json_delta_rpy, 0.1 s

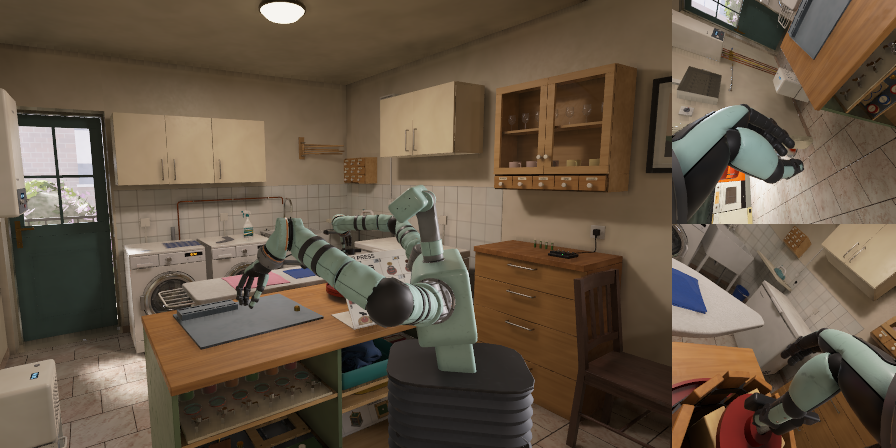R 466 -723 1100, 0 -29 -96, -12 -95 29, 68, tips 10 -1 104, 17 79 106, 3 79 105. L 496 387 1169, 19 30 -93, -85 53 -1, 15, tips 13 -26 105, 17 -54 105, 4 -53 105. Base. Camera 87 1262 1474, 21 -97 -12, -98 -21 -1

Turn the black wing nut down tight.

{"right": {"position": {"x": -5.5, "y": -14.8, "z": -0.7}, "thumb": {"thumb_x": 1.9, "thumb_y": -0.5, "thumb_z": -0.3}}}
